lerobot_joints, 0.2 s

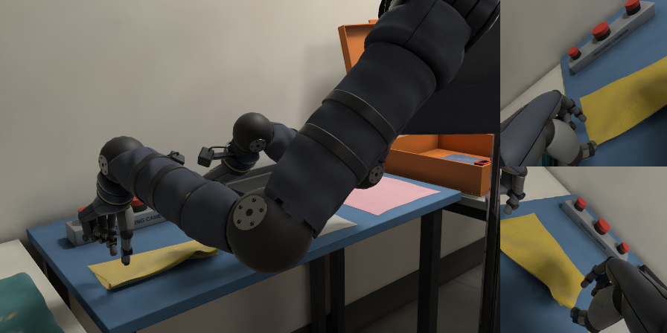R joints 14 -1 -44 107 -28 -105 65, 454 -33 66, 0 0 -100, 86 -51 0, 21, tips 15 22 124, 15 73 125, 6 44 74, -10 41 66, -22 39 59. L joints 38 28 -44 88 46 -62 -1, 590 118 65, 0 0 -100, -79 62 0, 21, tips 15 -22 124, 15 -72 126, 6 -44 74, -10 -40 66, -21 -39 59. Torso joints 753. Base. Camera 163 877 441, 22 -94 -26, -98 -21 -6
{"right_j1.pos": 14.0, "right_j2.pos": -1.4, "right_j3.pos": -44.4, "right_j4.pos": 106.5, "right_j5.pos": -28.0, "right_j6.pos": -105.1, "right_j7.pos": 65.0, "right_grip.pos": 22, "right_thumb_x.pos": 14.9, "right_thumb_y.pos": 22.0, "right_thumb_z.pos": 124.2, "right_index_x.pos": 15.5, "right_index_y.pos": 72.6, "right_index_z.pos": 125.1, "right_middle_x.pos": 6.5, "right_middle_y.pos": 43.6, "right_middle_z.pos": 74.4, "right_ring_x.pos": -9.7, "right_ring_y.pos": 40.5, "right_ring_z.pos": 65.6, "right_little_x.pos": -21.5, "right_little_y.pos": 39.1, "right_little_z.pos": 59.1, "left_j1.pos": 37.5, "left_j2.pos": 28.4, "left_j3.pos": -43.9, "left_j4.pos": 88.1, "left_j5.pos": 45.6, "left_j6.pos": -61.8, "left_j7.pos": -1.3, "left_grip.pos": 22, "left_thumb_x.pos": 14.8, "left_thumb_y.pos": -22.2, "left_thumb_z.pos": 124.2, "left_index_x.pos": 14.9, "left_index_y.pos": -72.2, "left_index_z.pos": 125.5, "left_middle_x.pos": 6.2, "left_middle_y.pos": -43.6, "left_middle_z.pos": 74.0, "left_ring_x.pos": -9.9, "left_ring_y.pos": -40.3, "left_ring_z.pos": 65.8, "left_little_x.pos": -21.3, "left_little_y.pos": -39.1, "left_little_z.pos": 59.4, "t1.pos": 752.6, "forward.pos": 0.0, "left.pos": 0.0, "turn_left.pos": 0.0}

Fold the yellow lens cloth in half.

{"right_j1.pos": 14.0, "right_j2.pos": -1.4, "right_j3.pos": -44.4, "right_j4.pos": 106.5, "right_j5.pos": -28.1, "right_j6.pos": -105.1, "right_j7.pos": 65.0, "right_grip.pos": 26, "right_thumb_x.pos": 14.8, "right_thumb_y.pos": 19.2, "right_thumb_z.pos": 124.4, "right_index_x.pos": 15.1, "right_index_y.pos": 74.4, "right_index_z.pos": 125.3, "right_middle_x.pos": 6.4, "right_middle_y.pos": 43.7, "right_middle_z.pos": 74.7, "right_ring_x.pos": -9.7, "right_ring_y.pos": 40.6, "right_ring_z.pos": 65.9, "right_little_x.pos": -21.4, "right_little_y.pos": 39.2, "right_little_z.pos": 59.3, "left_j1.pos": 37.5, "left_j2.pos": 28.4, "left_j3.pos": -44.0, "left_j4.pos": 88.4, "left_j5.pos": 45.0, "left_j6.pos": -62.0, "left_j7.pos": -0.9, "left_grip.pos": 26, "left_thumb_x.pos": 14.8, "left_thumb_y.pos": -19.4, "left_thumb_z.pos": 124.5, "left_index_x.pos": 14.5, "left_index_y.pos": -74.3, "left_index_z.pos": 125.7, "left_middle_x.pos": 6.2, "left_middle_y.pos": -43.6, "left_middle_z.pos": 74.3, "left_ring_x.pos": -9.9, "left_ring_y.pos": -40.3, "left_ring_z.pos": 66.0, "left_little_x.pos": -21.0, "left_little_y.pos": -38.9, "left_little_z.pos": 59.1, "t1.pos": 752.6, "forward.pos": 0.0, "left.pos": 0.0, "turn_left.pos": 0.0}
